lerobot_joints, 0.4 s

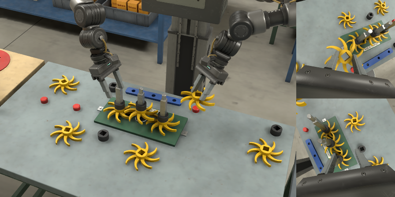R joints 104 22 -114 86 -48 18 -94, 616 -96 1031, 10 38 -92, 97 -26 -1, 57. L joints 104 44 -112 124 -51 -16 -53, 525 195 1029, 39 -31 -87, -62 -78 0, 41. Torso joints 793. Base. Camera 1608 386 1932, -72 -25 -65, -34 94 1
{"right_j1.pos": 104.1, "right_j2.pos": 21.6, "right_j3.pos": -114.3, "right_j4.pos": 85.8, "right_j5.pos": -47.9, "right_j6.pos": 17.9, "right_j7.pos": -94.3, "right_grip.pos": 52, "left_j1.pos": 104.5, "left_j2.pos": 44.0, "left_j3.pos": -111.5, "left_j4.pos": 123.9, "left_j5.pos": -51.2, "left_j6.pos": -16.5, "left_j7.pos": -53.4, "left_grip.pos": 37, "t1.pos": 792.6, "forward.pos": 0.0, "left.pos": 0.0, "turn_left.pos": 0.0}

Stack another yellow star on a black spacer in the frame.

{"right_j1.pos": 98.3, "right_j2.pos": 27.4, "right_j3.pos": -115.5, "right_j4.pos": 77.2, "right_j5.pos": -43.5, "right_j6.pos": 16.5, "right_j7.pos": -95.9, "right_grip.pos": 52, "left_j1.pos": 106.8, "left_j2.pos": 32.6, "left_j3.pos": -107.0, "left_j4.pos": 115.1, "left_j5.pos": -52.2, "left_j6.pos": -7.4, "left_j7.pos": -56.1, "left_grip.pos": 28, "t1.pos": 792.0, "forward.pos": -0.2, "left.pos": 0.0, "turn_left.pos": 0.0}
